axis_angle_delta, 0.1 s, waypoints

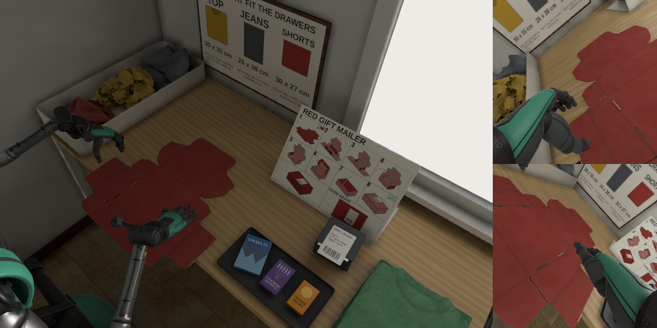R 458 -182 848, 3 1 -100, 94 35 3, 28, tips 56 104 74, 27 140 101, 4 153 102, -17 141 102, -40 120 89. L 529 217 877, -11 -8 -99, -99 4 10, 71, tips 15 -4 124, 21 -88 125, 4 -92 125, -12 -92 122, -28 -95 107. Base. Camera 171 -729 1854, 50 43 -76, 66 -75 1

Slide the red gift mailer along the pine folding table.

right position: -7.0 4.1 -4.1; rotation: 0.36 -0.51 0.78 16.4; gripper: 2.7; thumb: -0.2 0.1 0.0; index: 0.0 0.4 -0.5; middle: 0.0 -0.1 0.1; ring: 0.0 0.4 -0.5; little: 0.0 0.3 -0.3
left position: 3.0 -0.5 -0.2; rotation: -0.58 0.10 0.81 17.3; gripper: 5.4; thumb: 0.0 -1.2 0.0; index: 0.0 0.5 0.0; middle: 0.0 0.8 0.0; ring: 0.0 0.9 0.0; little: 0.0 1.1 0.2
base: 0.0 0.0 0.0
